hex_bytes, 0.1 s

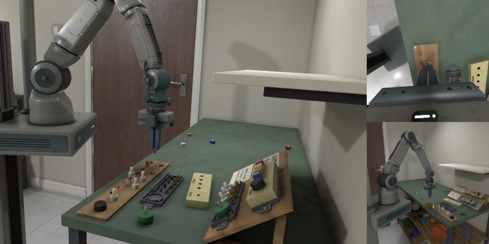R -80 285 940, 1 100 0, 95 -1 -31, 5. Base. Camera 1164, 1 20 98, 100 -6 0

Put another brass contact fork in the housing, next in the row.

7038CC7EA800800800FFF800800800
